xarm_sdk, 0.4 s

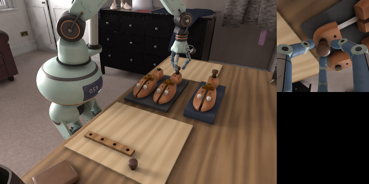R 394 320 110, 0 0 -100, -85 -53 0, 39, tips 0 -28 146, 24 13 146, -24 13 147. Base. Camera 701 -684 538, -42 76 -49, 88 48 0
arm.set_servo_cartesian([394.3, 319.9, 110.1, 179.8, 0.1, -57.7])
arm.set_gripper_position(231)
arm.move_thumb(0.0, -27.7, 146.3)
arm.move_index(23.6, 13.3, 146.2)
arm.move_middle(-23.7, 13.4, 146.6)
base.move(0.0, 0.0, 0.0)

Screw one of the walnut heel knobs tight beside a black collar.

arm.set_servo_cartesian([395.4, 319.8, 110.1, 180.3, 0.1, -57.7])
arm.set_gripper_position(186)
arm.move_thumb(0.0, -22.7, 146.3)
arm.move_index(18.6, 11.3, 146.2)
arm.move_middle(-18.7, 10.4, 146.5)
base.move(0.0, 0.1, 0.0)
